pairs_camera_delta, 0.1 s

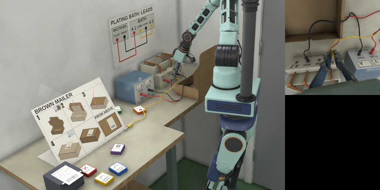R 189 -121 2267, -27 77 58, -48 42 -77, 12. Base. Camera 993, -8 -90 -43

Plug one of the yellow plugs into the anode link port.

position x=+19 y=+2 z=+37 rotation rx=+2.0 ry=+4.8 rz=+4.6 grip=-12 | base forward=+0 left=+0 turn_left=+0.0
